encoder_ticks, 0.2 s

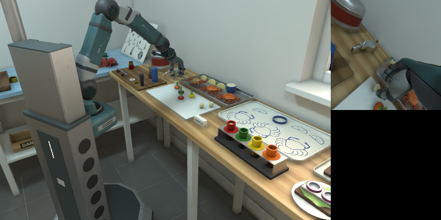R joints 15 22 108 13 0, 614 -138 71, 0 0 -100, 96 -27 0, 32, tips 15 23 124, 24 70 126, 7 70 126. Torso joints 475. Base. Camera -632 -863 605, 74 48 -46, 53 -85 -4
2224,2299,3277,2195,2050,32,15,23,124,24,70,126,7,70,126,475,0,0,2048

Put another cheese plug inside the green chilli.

2224,2321,3286,2164,2050,20,15,29,124,24,64,126,7,64,126,475,0,0,2048
